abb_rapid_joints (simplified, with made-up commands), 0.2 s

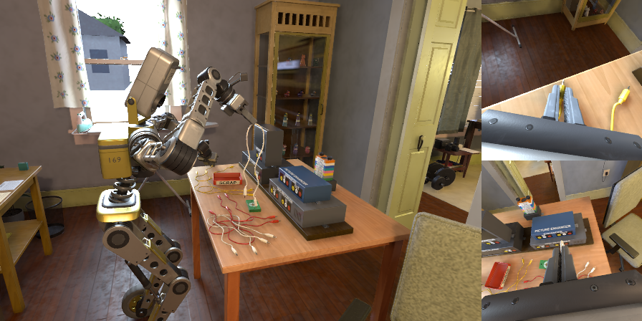R joints 132 74 -78 114 -87 95 39, 408 -326 1228, 74 3 -67, 5 -100 0, 3. L joints 90 66 -118 115 -145 82 118, 448 416 817, 41 56 -72, 81 -59 0, 9. Torso joints 350. Base. Camera 27 -1261 1409, 33 89 -31, 94 -34 2
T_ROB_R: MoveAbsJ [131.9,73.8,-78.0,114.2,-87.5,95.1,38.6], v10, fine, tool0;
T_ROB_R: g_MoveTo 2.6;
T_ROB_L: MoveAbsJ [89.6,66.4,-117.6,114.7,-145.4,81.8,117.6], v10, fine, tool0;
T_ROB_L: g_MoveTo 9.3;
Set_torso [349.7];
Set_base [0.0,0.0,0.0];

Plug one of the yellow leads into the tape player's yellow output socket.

T_ROB_R: g_MoveTo 3.9;
T_ROB_L: MoveAbsJ [92.6,68.2,-115.5,117.3,-142.8,84.5,114.3], v150, fine, tool0;
T_ROB_L: g_MoveTo 7.6;
Set_base [-0.1,0.0,0.0];
